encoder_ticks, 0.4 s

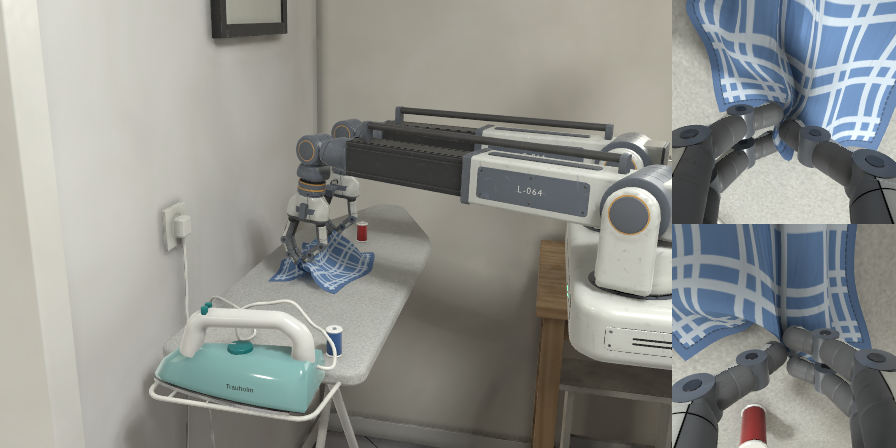R joints 13 91 204 1 -83 -9, 692 -316 938, 14 -1 -99, 99 -8 14, 0, tips 0 -7 143, 12 8 144, -12 9 144. L joints -22 91 246 -3 -84 19, 700 -86 938, 14 0 -99, -99 6 -14, 0, tips 0 5 142, 12 -9 144, -12 -9 145. Torso joints 659. Camera 209 1355 1451, 27 -92 -28, -96 -28 0
2198,3085,204,2061,1101,1948,0,0,-7,143,12,8,144,-12,9,144,1793,3084,246,2016,1098,2264,0,0,5,142,12,-9,144,-12,-9,145,659

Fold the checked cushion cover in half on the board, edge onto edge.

2198,3145,208,2065,1077,1949,0,0,2,139,12,1,142,-12,4,142,1792,3140,247,2003,1082,2262,0,0,-3,139,12,-3,142,-12,-1,142,659
